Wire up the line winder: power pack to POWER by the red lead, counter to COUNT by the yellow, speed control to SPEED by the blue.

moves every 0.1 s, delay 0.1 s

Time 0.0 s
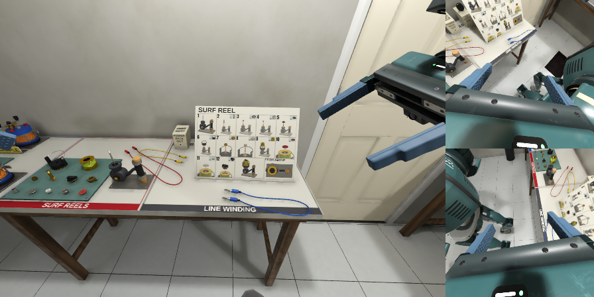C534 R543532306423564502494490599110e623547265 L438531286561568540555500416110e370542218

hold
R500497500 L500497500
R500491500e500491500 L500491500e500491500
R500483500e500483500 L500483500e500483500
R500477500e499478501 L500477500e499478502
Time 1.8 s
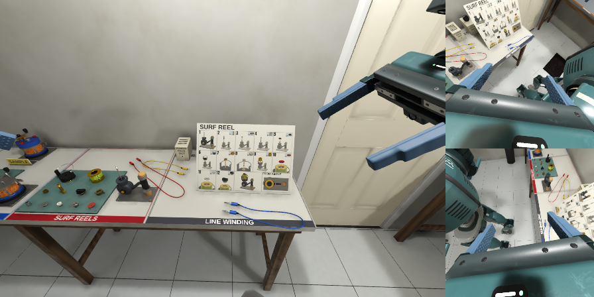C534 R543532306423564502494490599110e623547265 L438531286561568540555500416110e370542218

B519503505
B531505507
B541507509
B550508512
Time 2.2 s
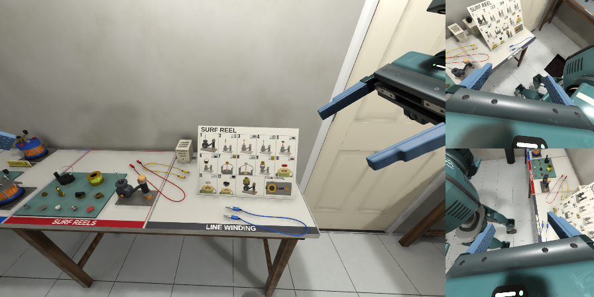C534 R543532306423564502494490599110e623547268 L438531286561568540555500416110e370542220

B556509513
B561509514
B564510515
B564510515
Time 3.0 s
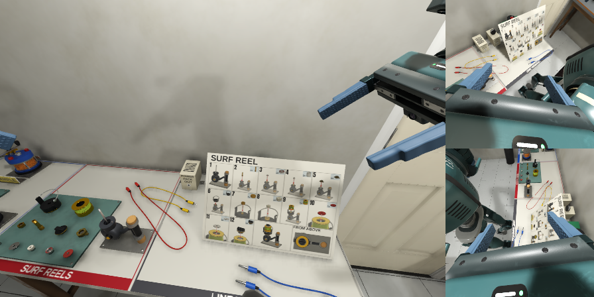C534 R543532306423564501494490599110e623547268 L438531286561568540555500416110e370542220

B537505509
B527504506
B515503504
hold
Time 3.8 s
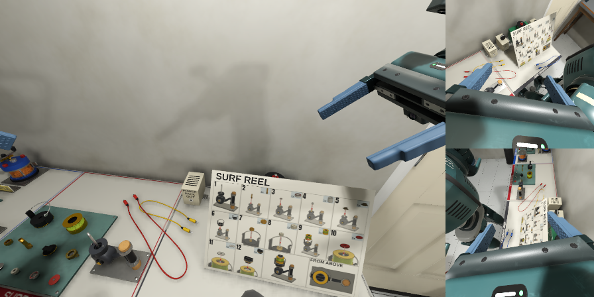C534 R543532306423564502494490599110e623547265 L438531286561568540555500416110e370542218

hold
hold
R506507496500500499460 L505502508499504499460
R513515492501501498460 L511504518497508497460
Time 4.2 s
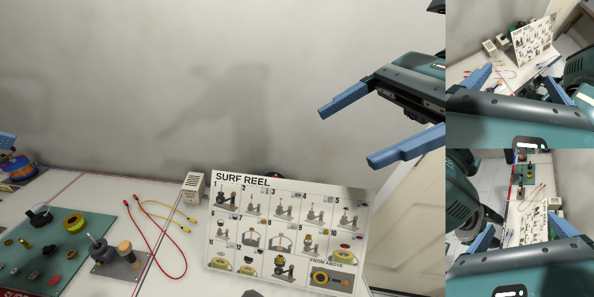C534 R544532306423564502494490599109e624547264 L439531287562568540554500416109e369541220

R520524488501502498460 L518508526495512495460
R525532484501503497460 L523511531495514493460
R527539482501504496460 L527515534494514491463
R525541482500505495460 L528518534493514490500
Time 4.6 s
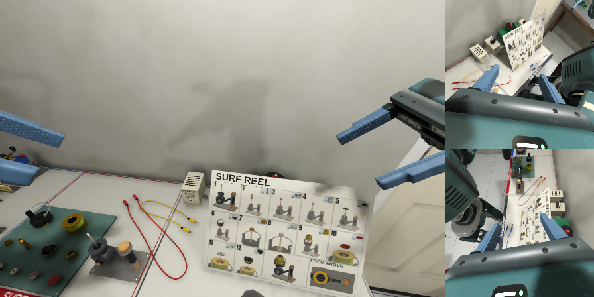C534 R553544300426567506497489599073e631551245 L447535298573564522537490408073e366538239

R521544482500505495461 L531522533493513490500
R517546484500506497500 L533524531493512490500
R513548487499507500500 L535524529493512490500
R510549491499508502500 L537523527493511489500
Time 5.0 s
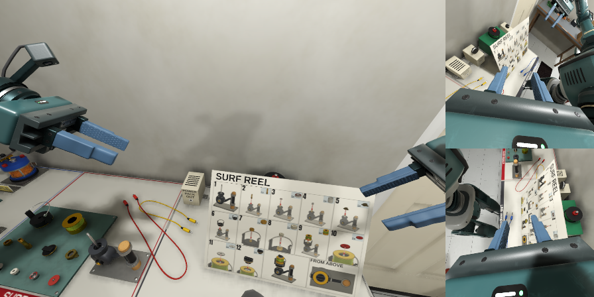C534 R561564293431571512505489599037e634542220 L461545312585553499515474404050e368542263

R508550495499510504500 L539520526493511489500
R508549497499512506500 L541516525493511490500
R511548496500514506500e495486484 L543510524493511491500e532518553
R514548494499515505500 L546505524493511493500
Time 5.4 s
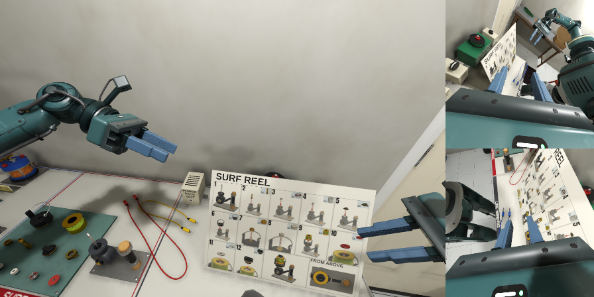C534 R565586290428566522522491597030e632533209 L479553323590538478493463407050e380551286

R516546491499516503500 L546499523495511496500
R519547487498516501500 L546497522495511498500
R520544482497515499500 L546500519496509502500
R520542478496514498500 L548505517497508506500
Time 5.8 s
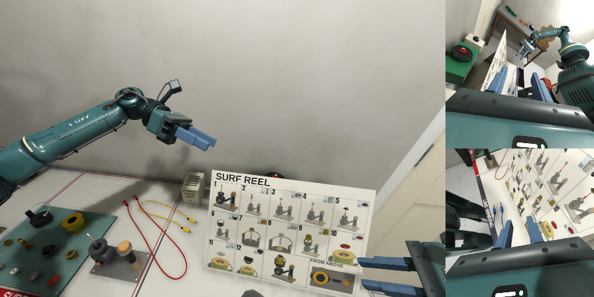C534 R573607285433564537545494589030e631530205 L499553333586530460475456414050e402554307

R519540474495512497500 L547512513498507509500
R518539471495511497500 L546520510499506512500
R515534469495510496500 L543528508501505515500
R512527471495508496500 L539532506503504515500
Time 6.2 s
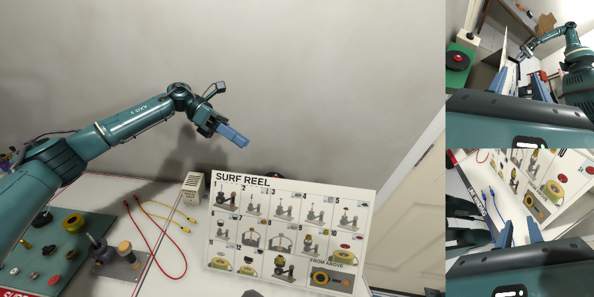C534 R581624273443569545560498580030e630530202 L519560339576542450473450418050e426551317

R509520476495505497500 L533534505504502515500
R506514483497503498500 L527533504504501514500e538490505
R503508491498502499500 L520527503504501512500
L512518501504501508500
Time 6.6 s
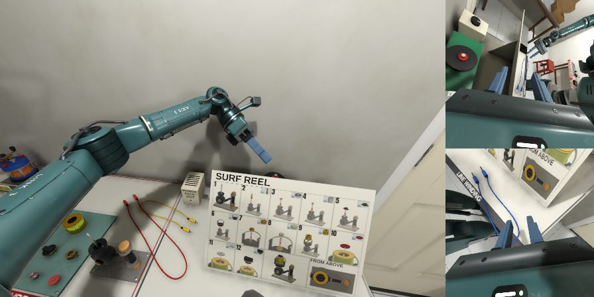C534 R584632264450574545566500575030e629530200 L533574341562560449481449416050e443547320

L505510501
L501503501501500501500
hold
hold
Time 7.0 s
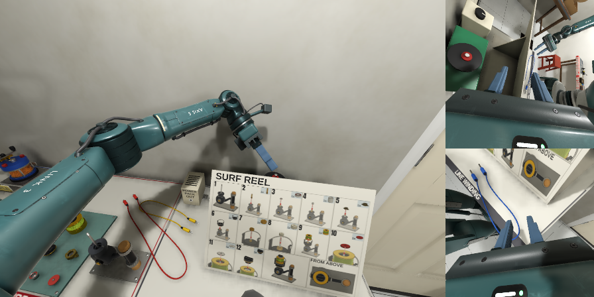C534 R584632264450574544566500575030e629530200 L535578341558565451483450415050e446546320

hold
R498507498 L505504492500499500500
R496514496 L511508484
R496519496 L514511481
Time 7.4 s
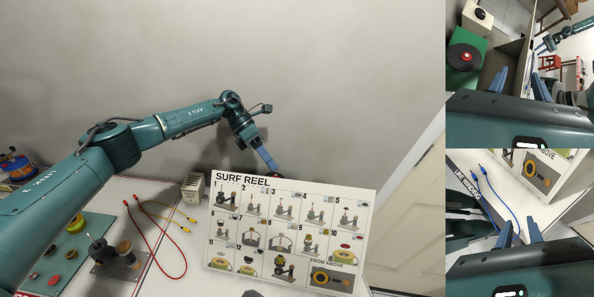C534 R584634263450574544566500575030e630533200 L537579339559565451484450415050e445548320

R496521496500500499500 L515512481
R497519497 L514513485500499500500
R499516498 L512512489
R500513499 L507506495
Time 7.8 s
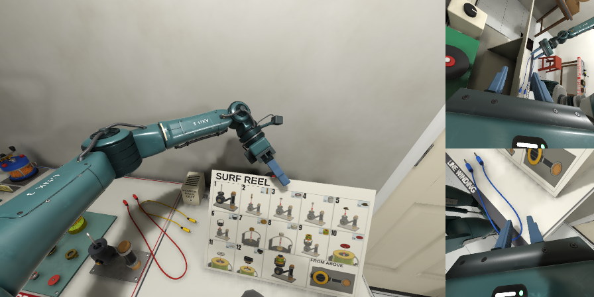C534 R582643262450574544566500575030e631540202 L543585331559565452485450415050e446551319

R500510500 L502502499
R500506500
hold
hold
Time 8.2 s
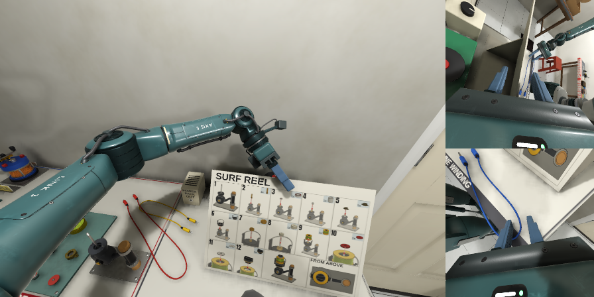C534 R582646262450574544566500575030e631542203 L544586331559565452485450415050e446551319

R500501500500500500470 L500500500500500500460
L500500500500500500460
L500500500500500500460
L500500501500500500464
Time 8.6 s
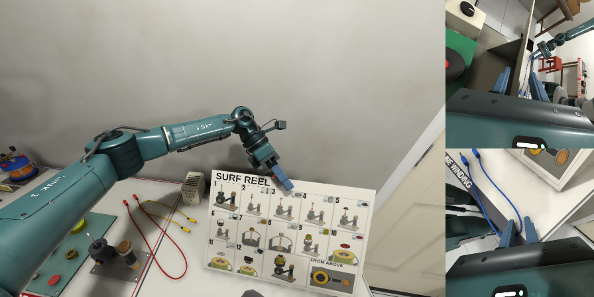C534 R582646261450574544566500575011e631542203 L544586331559565452485450415031e446551320

hold
hold
hold
hold
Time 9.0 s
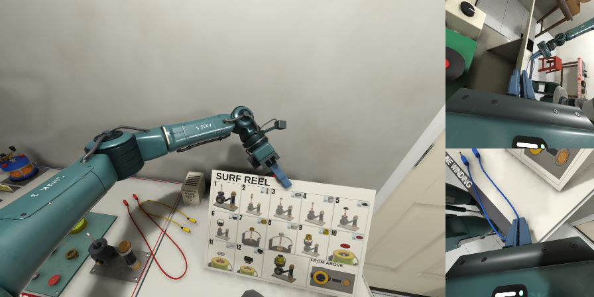C534 R582646261450574544566500575002e631542203 L544585331559564452484450415003e446551320

R501500502
R501492503
R499482504500499500500
R496471504501498501500
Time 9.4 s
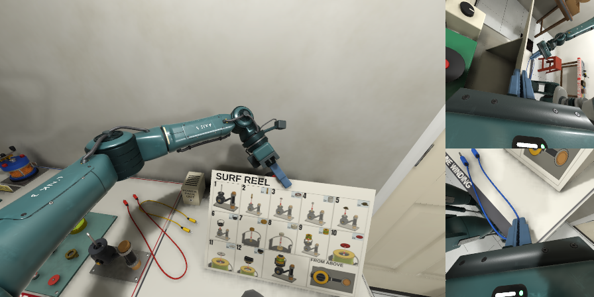C534 R582644262450574544566500575002e631539203 L544585331559564451484450415003e446551319

R495462506502498502500
R495455508502497503500
R494452508501496503500
R495450508502496503500
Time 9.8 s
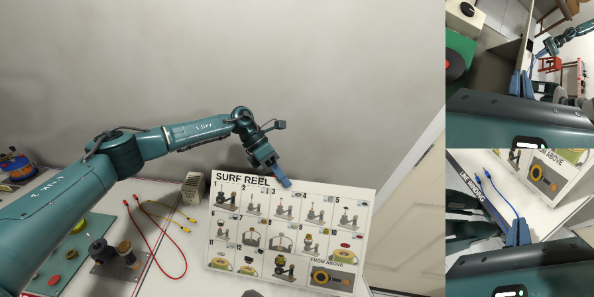C534 R580626265446572544563500578002e627525199 L544585331559564452484450415003e446551319

R496450508502496503500
R497449507502495503500
R499449506502495503500
R501449505503494503500
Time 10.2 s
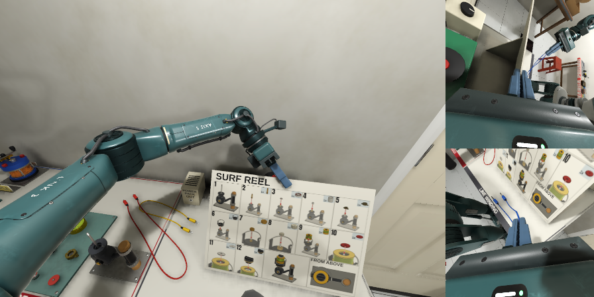C534 R579604268441570541557500582002e620512192 L544585331559564452484450415003e446551319

R501450505503494504500
R503450504502494504500
R505449504502494504500
R509450505502493504500
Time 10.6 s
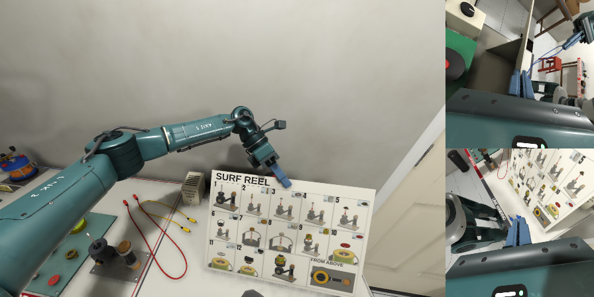C534 R580583269435566537550501587002e612507184 L544585331559564452484450415003e446551319

R515451506502493503500
R522455507502493503500
R528460507502492503500e509503508
R531468508502493502500
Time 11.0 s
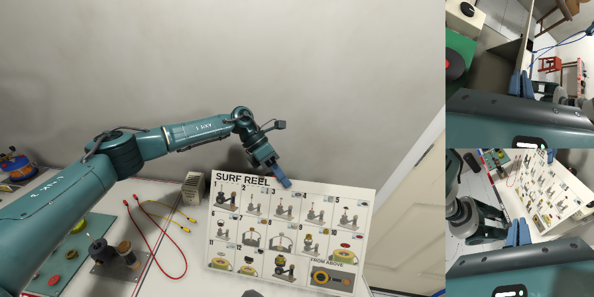C534 R587563272429563531540501592002e613508185 L544586331559564452484450415003e446551319

R530476508501494501500
R524484506501496501500
R518491504500497501500
R509496502500499500500
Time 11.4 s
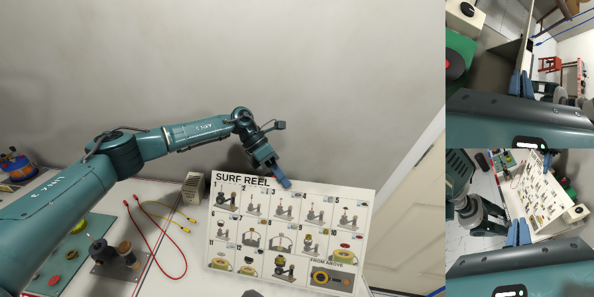C534 R599553275425562526532500595002e618510190 L544586331559564452484450415003e446551319

hold
hold
hold
hold
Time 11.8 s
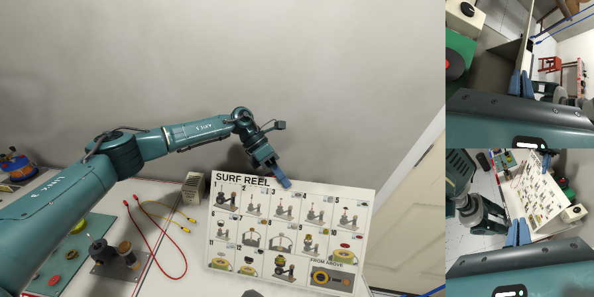C534 R600553275425562525532500595002e618510190 L544586331559564452484450415003e446551319

R502500508 L497500493
R504500517 L493500486
R504500525500500499500 L490501479
R504500529e515509525 L487501473500500501500
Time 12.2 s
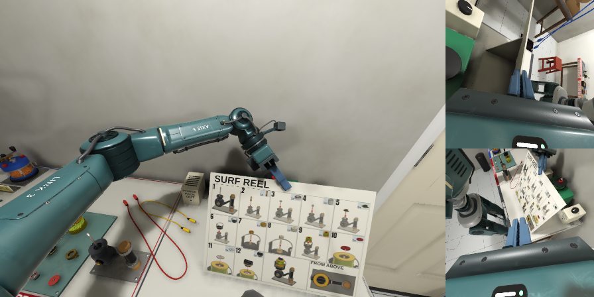C534 R601553280425562525532500595002e622513196 L542586327560564452485451414003e440551319

R504500530500500499500e515511527 L485500469
R503500530500500499500e514513527 L484500468500500501500
R502500531500500499500 L484500467
R500500531500500498500 L484500467500500501500
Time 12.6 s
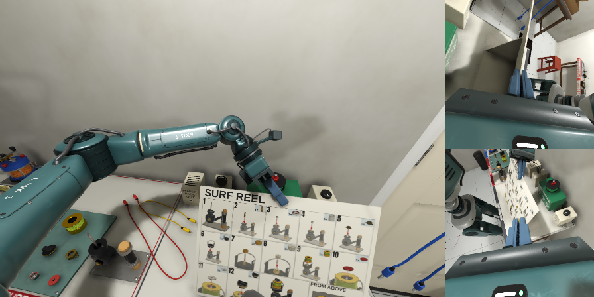C534 R603553293427563524531500595002e628519208 L535585313561564453486450414003e428551318

R499499529500501498500 L485500469
R499499526e505505523 L486500471
R498499526500501499500 L487500472501500501500
R496499529 L487500473
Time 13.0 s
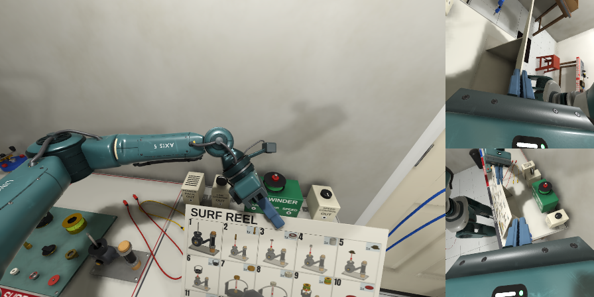C534 R602553306428565524532500595002e631521219 L529585299561564453487450414003e420550316

R494500531500500499500 L488501477
R493500530500500499500 L492502484
R493500526500500499500 L495502491
R494500520 L498503495500501501500
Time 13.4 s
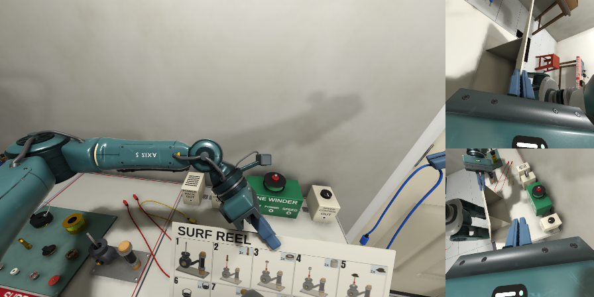C534 R600553319429566523531500595002e628512233 L525585291561564454487451414003e416549314

R497500512
R499500504
hold
hold
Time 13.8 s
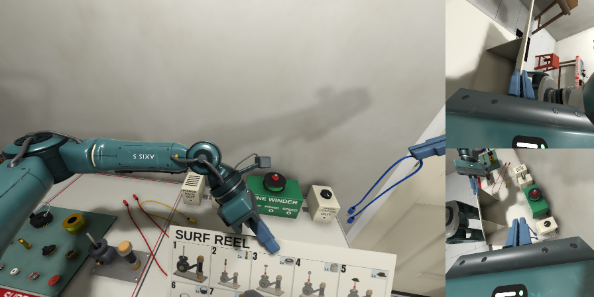C534 R598553323429567523531500595002e627511236 L524586290561564454487450414003e416549314

hold
hold
hold
hold
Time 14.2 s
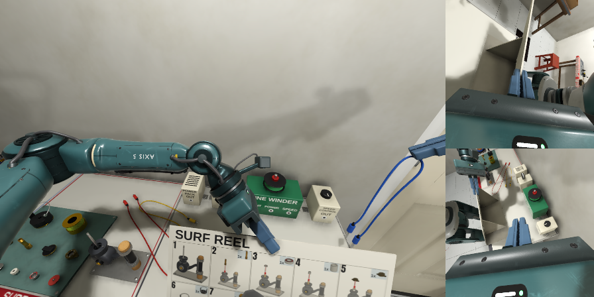C534 R598553323429567523531500595002e627511236 L524586290561564454487450414003e416549314

R501499499
hold
hold
hold
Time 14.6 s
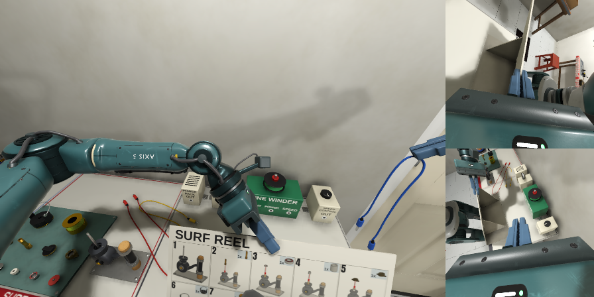C534 R599553323429567523531500595002e627511235 L524586290561564454487450414003e416549314

hold
hold
hold
hold
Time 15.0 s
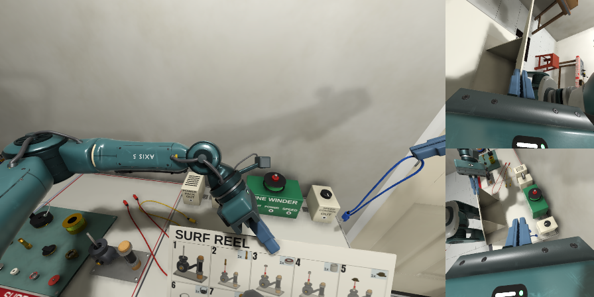C534 R599553323429567523531500595002e627511235 L524586290561564454487450414003e416549314

hold
hold
hold
hold
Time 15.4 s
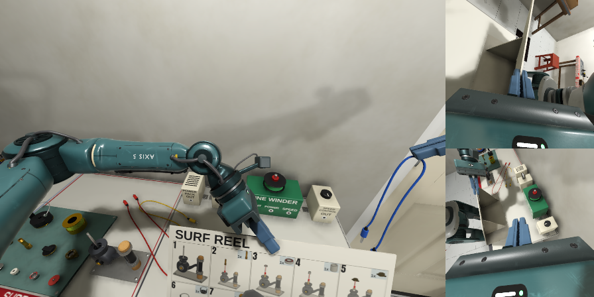C534 R599553323429567523531500595002e627511235 L524586290561564454487450414003e416549314

hold
hold
hold
hold
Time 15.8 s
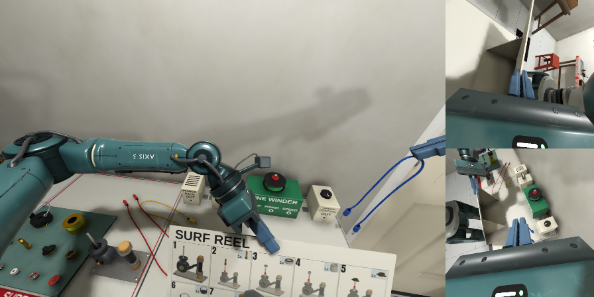C534 R599553323429567523531500595002e627511235 L524586290561564454487450414003e416549314

hold
hold
hold
hold
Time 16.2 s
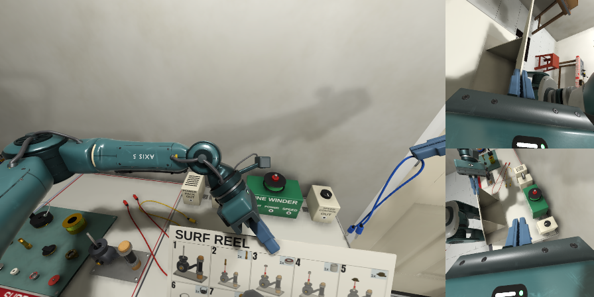C534 R599553323429567523531500595002e627511236 L524586290561564454487450414003e416549314

hold
hold
hold
hold
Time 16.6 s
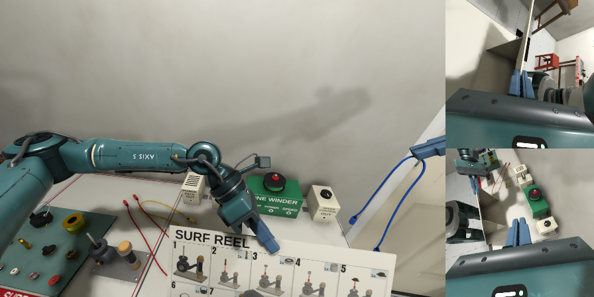C534 R599553323429567523531500595002e627511235 L524586290561564454487450414003e416549314

hold
hold
hold
hold
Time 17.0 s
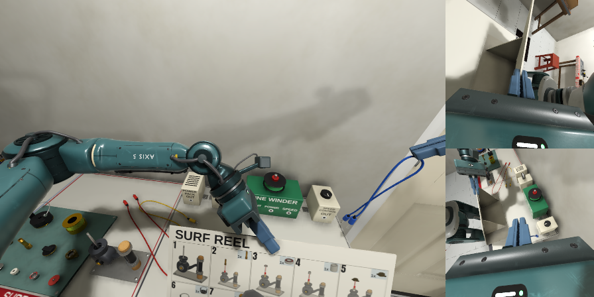C534 R599553323429567523531500595002e627511235 L524586290561564454487450414003e416549314

hold
hold
hold
hold
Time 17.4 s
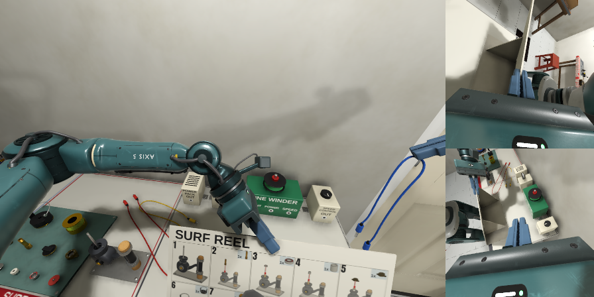C534 R599553323429567523531500595002e627511235 L524586290561564454487450414003e416549314

hold
hold
hold
hold
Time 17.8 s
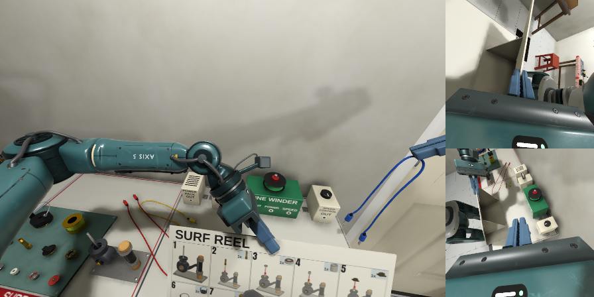C534 R599553323429567523531500595002e627511235 L524586290561564454487450414003e416549314

hold
hold
hold
hold
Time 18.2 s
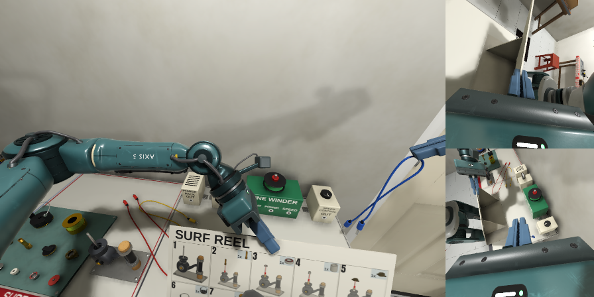C534 R599553323429567523531500595002e627511235 L524586290561564454487450414003e416549314

hold
hold
hold
hold
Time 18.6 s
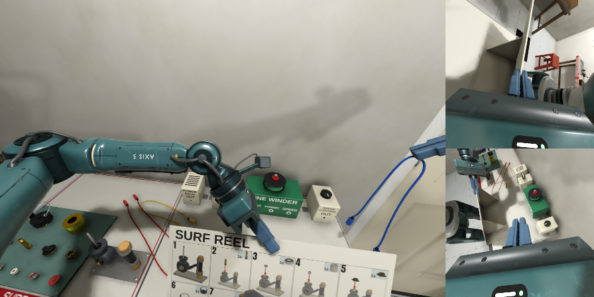C534 R599553323429567523531500595002e627511235 L524586290561564454487450414003e416549314

hold
hold
hold
hold
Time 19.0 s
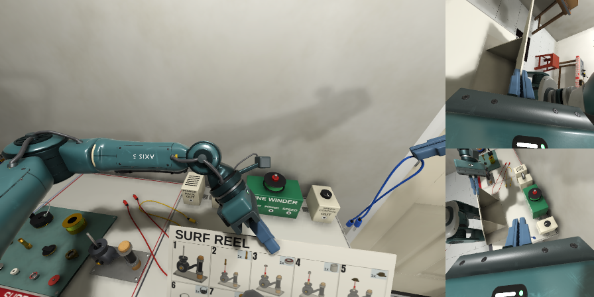C534 R599553323429567523531500595002e627511235 L524586290561564454487450414003e416549314

hold
hold
hold
hold
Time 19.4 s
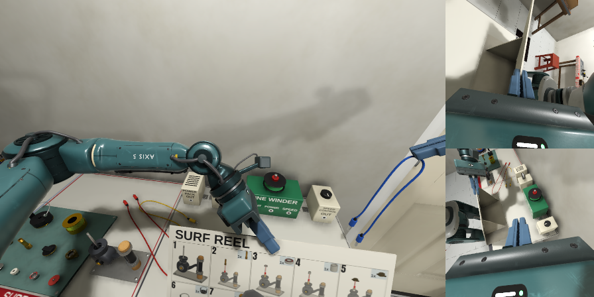C534 R599553323429567523531500595002e627511235 L524586290561564454487450414003e416549314

hold
hold
hold
hold
